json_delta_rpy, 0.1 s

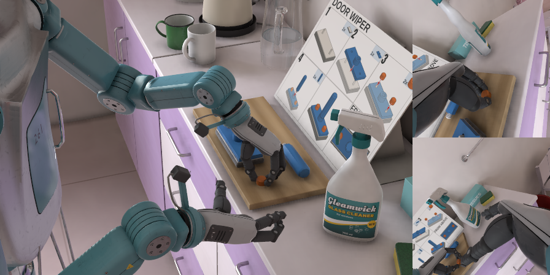R 520 -157 956, 36 91 -21, 85 -41 -33, 96, tips 15 -12 123, 21 106 124, 4 106 125. L 568 77 832, 2 0 -100, -93 36 -2, 15, tips 15 -30 124, 22 -61 126, 4 -58 126. Base. Camera 431 -1081 1710, 2 83 -55, 100 -3 -2

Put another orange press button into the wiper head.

{"left": {"position": {"x": 0.9, "y": -0.3, "z": 2.0}, "grip": 0.00}}
